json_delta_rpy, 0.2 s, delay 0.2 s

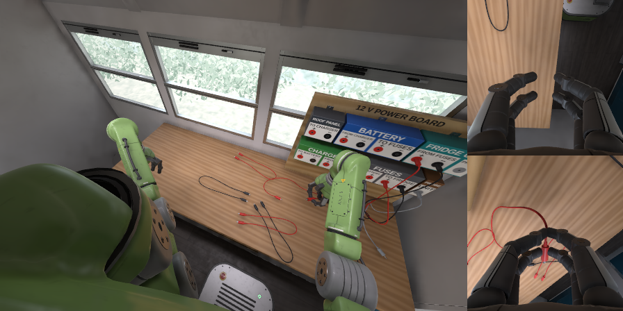R 528 -171 177, 3 3 -100, -79 -61 -5, 0, tips 18 -1 146, 18 8 147, -18 10 145, -18 -11 145. L 325 526 223, 0 0 -100, -100 -2 0, 26, tips 18 21 147, 18 -21 147, -18 -21 147, -18 21 147. Base. Camera 104 32 823, 59 26 -76, 40 -92 0

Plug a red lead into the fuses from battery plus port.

{"right": {"position": {"x": -1.2, "y": -24.6, "z": 6.3}, "rotation": {"roll": 0.2, "pitch": 0.5, "yaw": -15.2}}, "left": {"grip": 0.20}}
